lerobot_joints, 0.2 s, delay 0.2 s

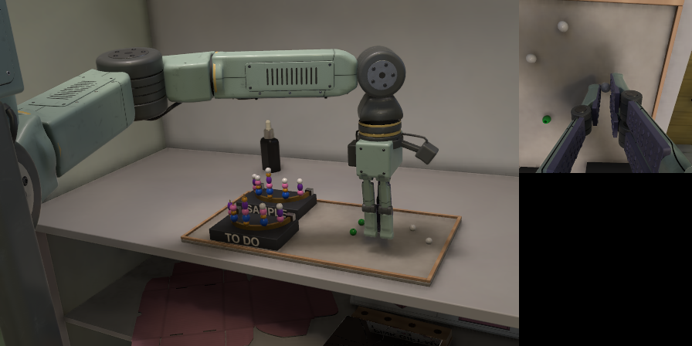R joints -7 97 93 86 84 88 22, 693 -335 53, 1 0 -100, -98 18 0, 10. Torso joints 482. Base. Camera -147 -409 431, 90 29 -32, 28 -96 -8
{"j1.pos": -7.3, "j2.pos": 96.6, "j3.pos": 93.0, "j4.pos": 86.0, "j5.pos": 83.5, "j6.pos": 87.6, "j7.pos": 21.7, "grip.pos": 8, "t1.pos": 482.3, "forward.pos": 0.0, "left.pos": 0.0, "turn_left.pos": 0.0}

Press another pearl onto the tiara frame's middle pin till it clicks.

{"j1.pos": -23.6, "j2.pos": 100.6, "j3.pos": 86.2, "j4.pos": 96.9, "j5.pos": 79.2, "j6.pos": 92.6, "j7.pos": 26.2, "grip.pos": 6, "t1.pos": 482.1, "forward.pos": -0.1, "left.pos": 0.0, "turn_left.pos": 0.0}
